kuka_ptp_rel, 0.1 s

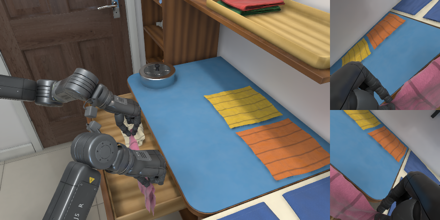R joints 57 39 -40 107 40 -86 36, 556 -197 913, 7 1 -100, 99 14 7, 0, tips 16 34 125, 18 48 125, 6 45 63, -10 43 56, -22 41 51. L joints 64 11 -51 97 24 -95 48, 556 6 912, 7 -1 -100, -99 13 -7, 0, tips 16 -34 124, 17 -49 125, 7 -45 63, -11 -43 56, -22 -42 51. Torso joints 236. Base. Camera 464 -615 1470, 25 75 -61, 94 -33 -3

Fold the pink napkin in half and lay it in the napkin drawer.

R: PTP_REL {A1 -0.03, A2 0.07, A3 0.04, A4 0.24, A5 0.00, A6 -0.10, A7 0.10}
L: PTP_REL {A1 -0.02, A2 0.04, A3 0.00, A4 0.24, A5 -0.02, A6 -0.14, A7 0.08}
SET_base({forward 0.9, left -0.1, turn_left 0.00})
